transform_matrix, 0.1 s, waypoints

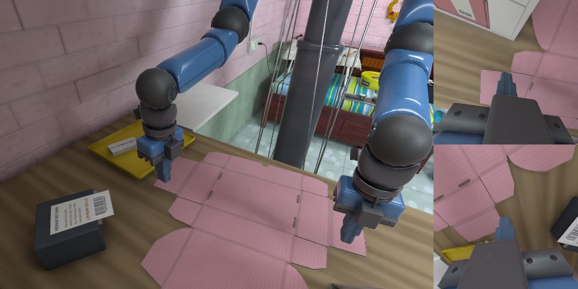R 618 -287 886, 0 -2 -100, 96 -27 0, 0. L 620 125 886, 0 2 -100, -1 -100 -2, 0. Base. Camera 992 -31 1300, -77 -26 -58, -35 93 5
right matrix: 0.266 0.964 -0.003 0.618 0.964 -0.266 -0.017 -0.287 -0.017 0.002 -1.000 0.886; gripper: 0.000
left matrix: 1.000 -0.009 -0.002 0.620 -0.009 -1.000 0.020 0.125 -0.002 -0.020 -1.000 0.886; gripper: 0.000
base: 0.000 0.000 0.000

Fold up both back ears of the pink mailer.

right matrix: 0.278 0.961 -0.001 0.618 0.961 -0.277 -0.017 -0.287 -0.017 0.004 -1.000 0.866
left matrix: 1.000 -0.009 -0.002 0.620 -0.009 -1.000 0.020 0.125 -0.003 -0.020 -1.000 0.866
